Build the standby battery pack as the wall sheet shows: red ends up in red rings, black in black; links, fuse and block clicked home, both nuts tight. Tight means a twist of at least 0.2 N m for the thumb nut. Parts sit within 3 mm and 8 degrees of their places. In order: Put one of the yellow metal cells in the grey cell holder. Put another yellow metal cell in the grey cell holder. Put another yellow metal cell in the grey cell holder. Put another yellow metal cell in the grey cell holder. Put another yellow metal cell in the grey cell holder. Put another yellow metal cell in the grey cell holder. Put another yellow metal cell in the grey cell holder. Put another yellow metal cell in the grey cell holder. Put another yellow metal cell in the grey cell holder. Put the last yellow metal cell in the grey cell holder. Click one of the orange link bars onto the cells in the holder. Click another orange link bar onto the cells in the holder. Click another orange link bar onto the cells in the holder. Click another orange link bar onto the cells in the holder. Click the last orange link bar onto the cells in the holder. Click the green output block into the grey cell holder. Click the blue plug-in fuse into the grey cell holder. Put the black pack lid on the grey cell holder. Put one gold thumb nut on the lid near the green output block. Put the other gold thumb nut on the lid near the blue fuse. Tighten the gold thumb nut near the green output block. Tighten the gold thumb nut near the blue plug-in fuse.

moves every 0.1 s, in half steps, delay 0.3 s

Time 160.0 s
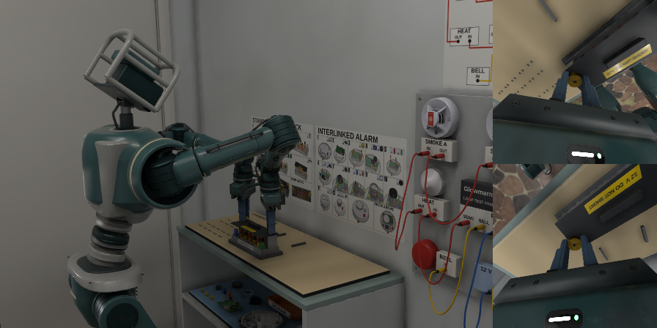C511 R517640685500600499496501600023e522552618 L493641723497600502454500411025e435573766

R499502502498614499500 L499500502498614503500
R499502502498588499500 L499500502498614503500e500498500
R499500502498546499500 L499500502498612503500
L499500502498612503500
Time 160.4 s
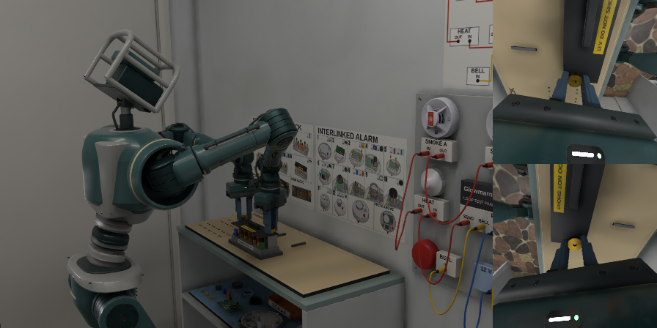C511 R517640685500600499570501571023e520548620 L493641723498600502404498473025e435573766

L499500502499614502500
L499500502499590502500
L499500502499546502500
hold
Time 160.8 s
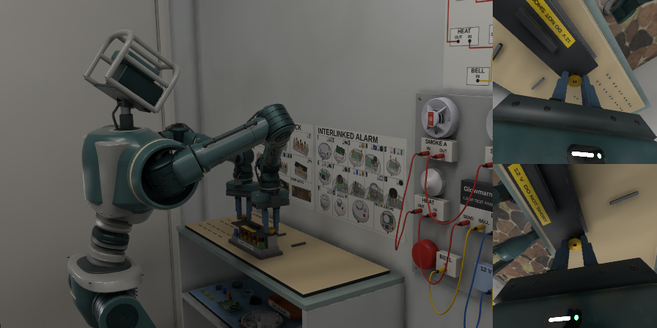C511 R517640685500600498593501538023e519546622 L493641723497600502409497542025e435573766

hold
R499500502500498500511 L499500502502500501510
L499500502502500501509
hold
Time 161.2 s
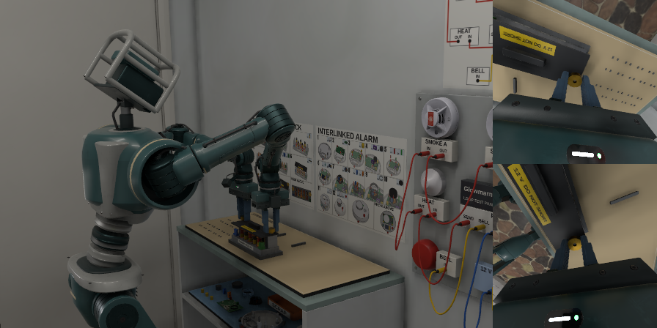C511 R517640685500600498593501537023e519546622 L493641723497600501441497581025e435574766

L501500498
R503500499500496500500 L501500498500494500500
R502500501500472500500e501502498 L500500500500470500500e500492500
R500500500500442500500 L500500500500442500500
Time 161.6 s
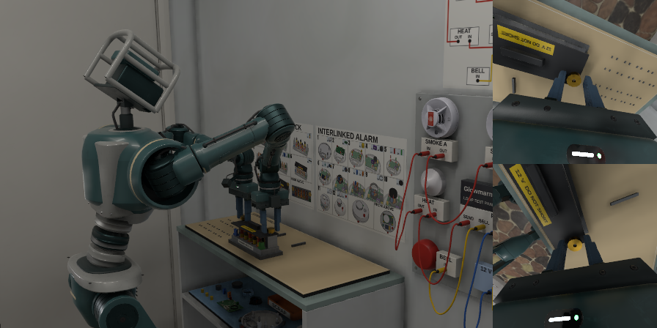C511 R517640685500600498592501538034e519546622 L493641723497600502441497581034e435574766

R500500500500414500500 L500500500501410498500
R500500500502396501500 L500502500501388498500
R500500500502388501500 L502500501503378499500
R500500500500386500500 L502500501503376499500
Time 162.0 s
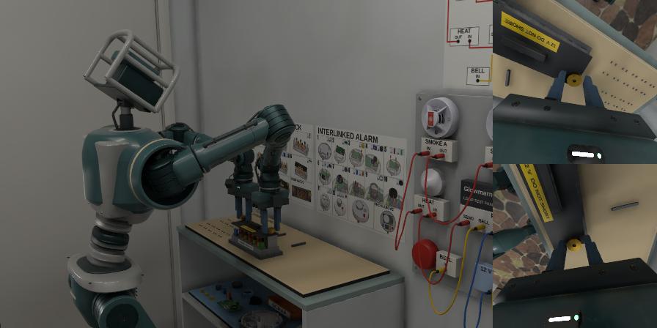C511 R517640685500600498587501550034e519547622 L493641723497600502430496572034e435573766

R500500500500386500500 L501500498501376498500e501494498
R500500500500386500500e505512496 L500500500501376498500
R500500500500386500500 L500498500503376499500
R499498502500386500500 L500500500503376499500
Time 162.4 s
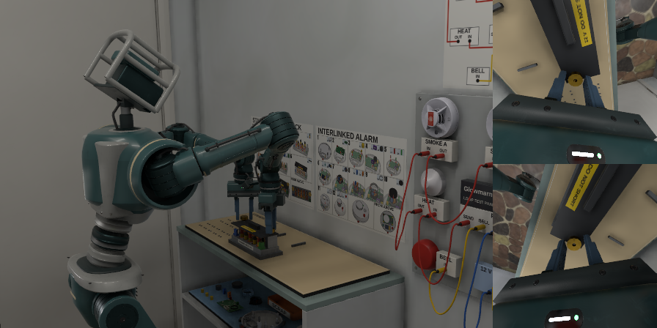C511 R517640685500600499521501598034e522551619 L493641723497600502401497490034e436573766

R500500500499388502500 L500502500501376498500
R500500500499388502500 L500500500501376498500
R500500500500386500500 L500500500503376499500
R500502500502386501500e503510495 L500500500503376499500
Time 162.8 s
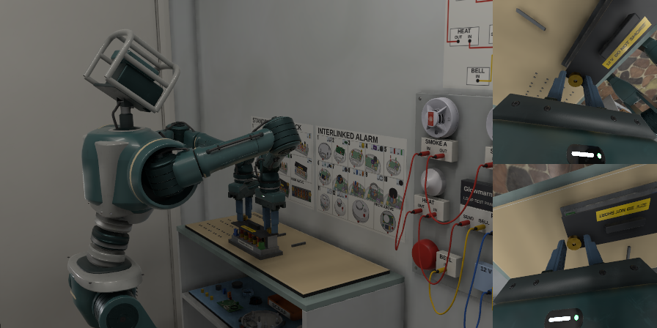C511 R517640685500600499443501582034e523554618 L493641723497600502445500416034e436572766

R500500500502386501500 L500500500503376499500
R500500500500386500500 L500500500501374498500
R500500500500386500500 L500500500501374498500
R500500500499386502500e502510497 L500500500501376498500e500496500
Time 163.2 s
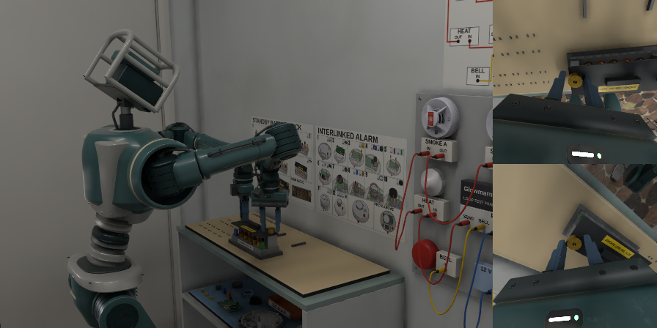C511 R517640685500600499403501525034e524558617 L493641723497600502519502402034e436573766

R500500500500388500500 L500500500503376499500
R500500500500394500500 L500500500502376501500
R500500500500432500500 L500500500500376500500
R500500500500472500500 L500500500501384498500
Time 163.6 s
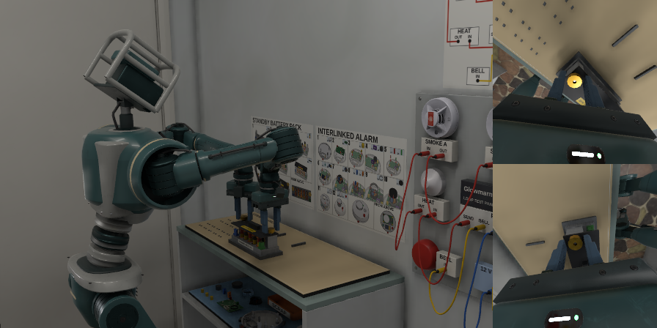C511 R517640685500600499416499446034e525560616 L493641723497600502589503454034e435573766

L500500500503426499500
L500500500502470501500
hold
hold
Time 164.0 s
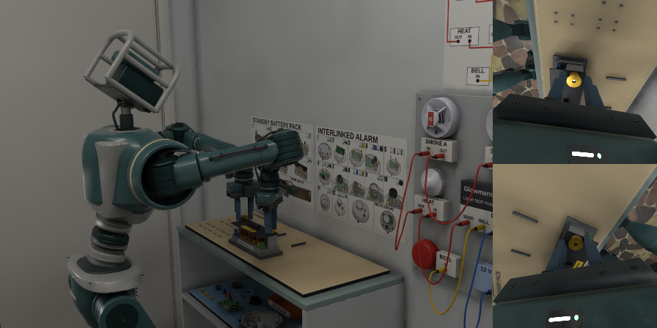C511 R517640685500600499462499408034e525561615 L493641723497600501588502548034e435573766

R500500500500502500466 L500500500500500500466
hold
hold
hold
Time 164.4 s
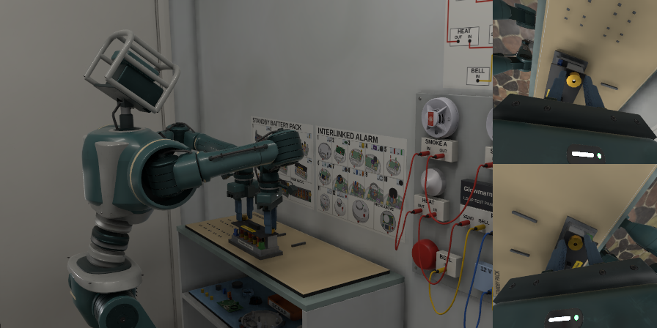C511 R517640685500600499462499408034e525561615 L493641723497600502580502559034e436573766

R502500501500504500500 L500500500498506499500
R502500501500528500500 L500500500498530499500
R502500501500558500500 L500500500500560500500e500496500
R500500500500586500500 L500500500499590502500
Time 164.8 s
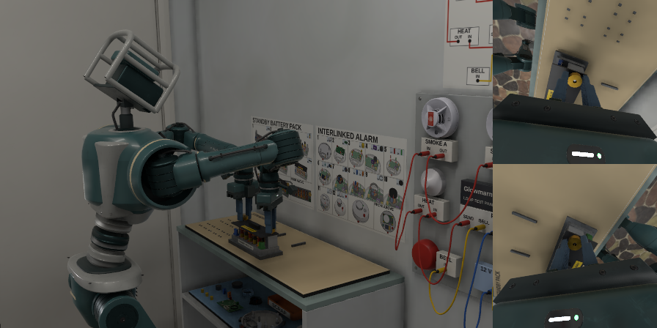C511 R517640685501600499461499408023e525561615 L493641723496600502580502559025e436573766

R500500500500604500500e497486505 L500500500499612502500
R500500500500612500500 L500500500499622502500
R500500500501614498500 L499500502499624502500
R500500500501614498500 L499500502499624502500
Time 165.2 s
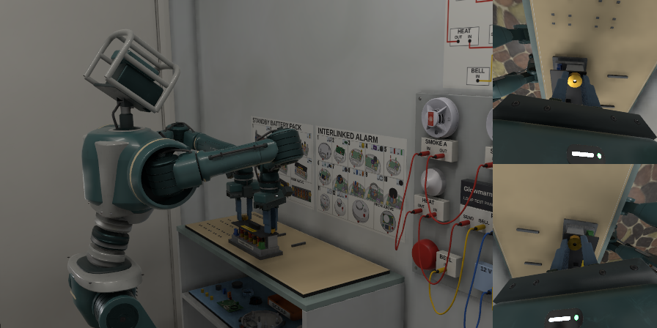C511 R517640685500600498431499428023e525561616 L493641723497600502597503525025e436572766

R500500500501612498500e495484504 L499500502498624503500e501496498
R500500500501612498500 L499500502498624503500
R500500500501614498500 L499500502499624502500
R500500500501614498500 L499500502499624502500
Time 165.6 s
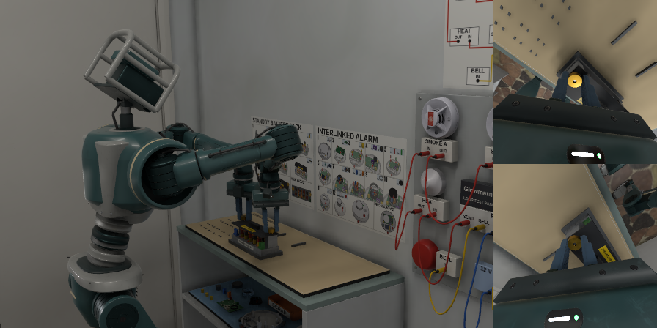C511 R517640685500600498400500490023e524558617 L493641723498600502587503450025e435573766

R499500502501614498500e494480506 L499500502499624502500
R499500502500614500500 L499500502499624502500
R499500502500614500500 L501500503499624502500
R499500502499614497500 L501500503497624501500e500498500
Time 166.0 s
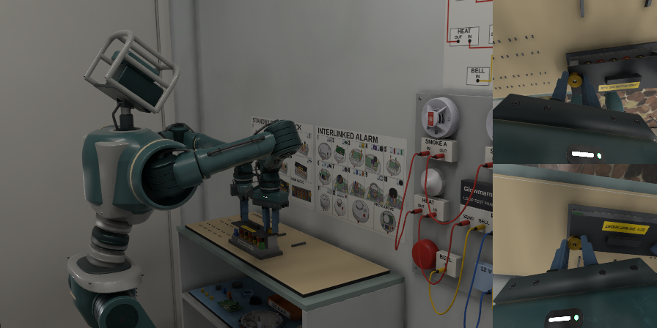C511 R517640685500600499432501573023e523556617 L493641723497600501505502400025e435573766

R499500502498614499500 L501500503497624501500
R499500502500614500500 L501500503497624501500
R499500502500612500500e490478512 L501500503498624503500
R498500503498612499500 L501500503498624503500
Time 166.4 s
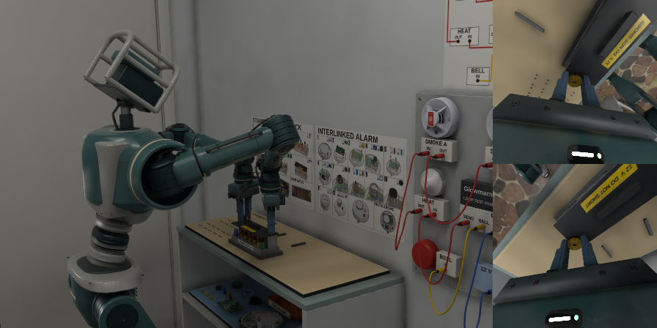C511 R517640685500600499506501600023e522552619 L493641723497600502426499433025e435573766

R498500503499606497500 L501500503499624502500
R498500503501568498500 L501500503499624502500e500498500
R498500503500528500500 L501500503499616502500
L501500503499574502500
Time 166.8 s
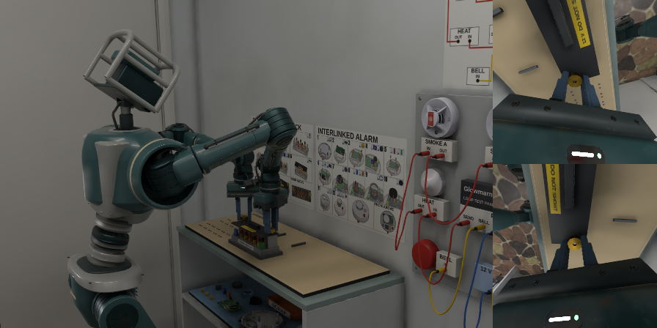C511 R517640684500600499577501564023e520548621 L493641723497600502401497516025e435574766

L501500503499530502500
hold
hold
R500500504502498501511 L501500503502498501510
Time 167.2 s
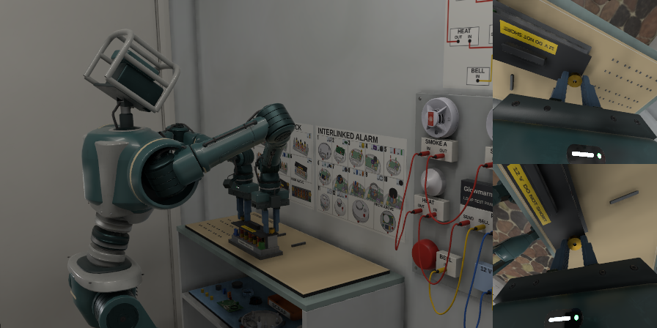C511 R517640684500600498593501537023e519546622 L493641723497600501439497579025e435574766

L501500503502498501509
L500500500500500500500
hold
R499500497500494500500 L501500498500494500500
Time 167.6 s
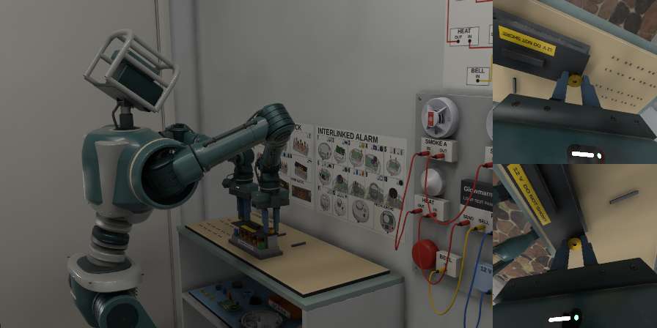C511 R517640684500600498593501537023e519546622 L493641723497600501441497581025e435574766

R501500498500470500500 L500500500500470500500
R500500500500442500500 L500500500501440498500
R500500500500410500500e503508495 L500500500501410498500e500494500
R500500500500388500500 L500500500503390499500
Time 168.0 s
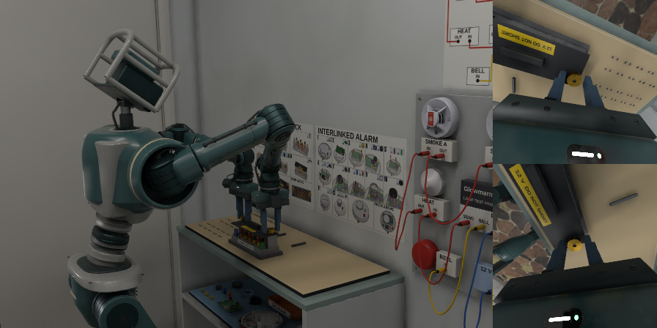C511 R517640685500600499592501539034e519546622 L493641723497600502440497580034e435574766

R500500500500378500500 L502500501503378499500
R500500500500376500500 L500500500501376498500
R500500500500376500500 L500502500501376498500
R499500502499376502500 L500500500501376498500
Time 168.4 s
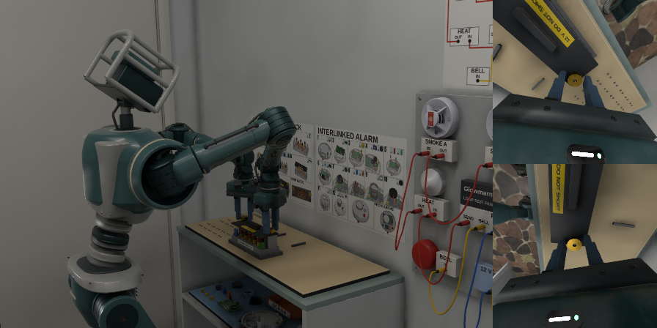C511 R517640685500600499555501583034e520548621 L493641723497600502406497533034e435573766

R500500500499376502500 L500500500503376499500e501494498
R502500501502376501500 L500500500501376498500
R500500500502376501500 L500500500501376498500
R500500500500376500500e505510496 L500500500501376498500
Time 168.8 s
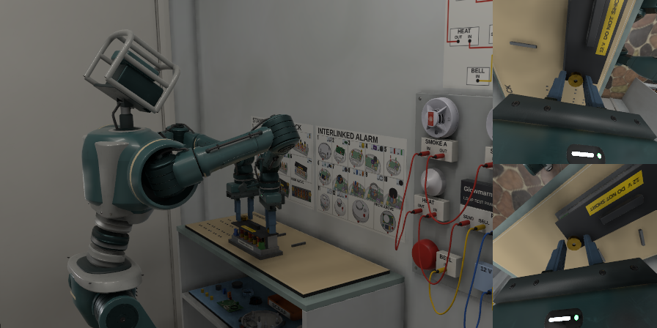C511 R517640685500600499481501598034e522553619 L493642723497600502410498457034e435574766

R500500500500376500500 L500500500502376501500
R500500500500376500500 L500500500502376501500
R500500500499376502500 L500500500503374499500
R500500500499376502500 L500500500503374499500
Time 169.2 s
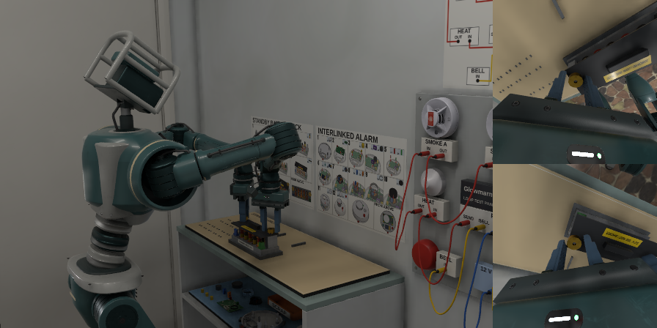C511 R517640685500600499412501547034e524557617 L493641723497600502476501403034e435573766

R500500500500376500500e502508497 L500500500501376498500
R500500500502376501500 L500500500501376498500
R500500500502376501500e501506498 L500500500503376499500e501492498
R500500500499376502500 L500500500503376499500
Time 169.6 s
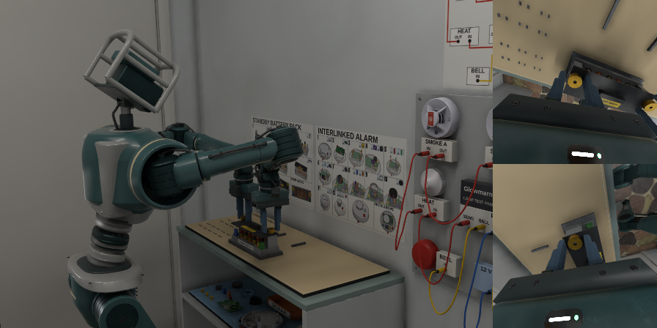C511 R517640685500600498408499461034e525560616 L493641723497600502561504421034e436573766

R500500500500376500500 L500500500503376499500
R500500500500384500500 L500500500501384498500
R500500500500424500500 L500500500500424500500
R500500500 L500500500500470500500
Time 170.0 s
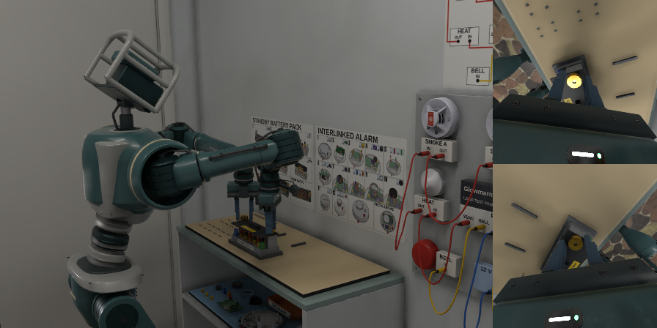C511 R517640685500600499483499401034e525562615 L493642723497600502600503508034e436572766

hold
R500500500500500500500
hold
hold
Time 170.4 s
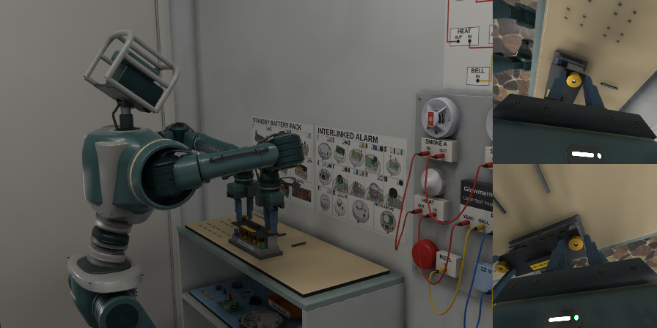C511 R517640685500600499538499408034e525564615 L493641723497600501580502560034e436573766

R500500500500500500466 L500500500500500500466
hold
hold
hold
R499500502500506500500 L502500501500506500500
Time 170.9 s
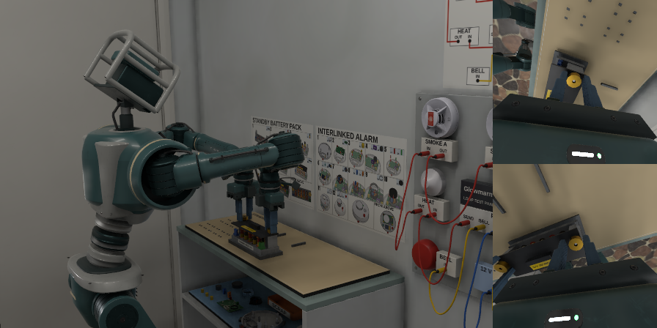C511 R517640685500600499538499408026e525564615 L493642723497600501580502560026e436573766

R499500502500530500500 L502500501500530500500
R499500502500558500500 L502500501500558500500
R499500502500590500500e498488503 L502500501499590502500
R499500502500612500500 L502500501499612502500
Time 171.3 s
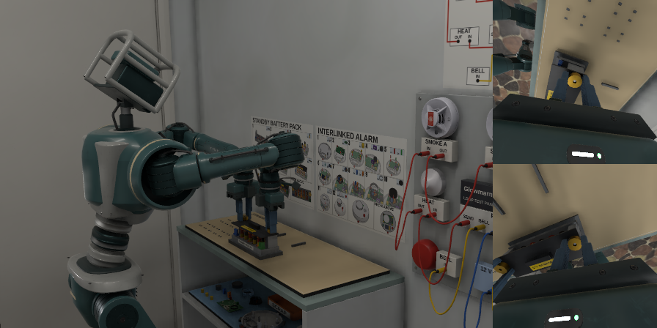C511 R517640685500600499535499406023e525563615 L493642723497600502582502557025e435573766

R498500503500622500500 L502500501497624501500
R498500503501624498500 L502500501497626501500e500498500
R498502503501624498500 L500500500499626502500
R499502502501624498500e496484507 L500500500499624502500
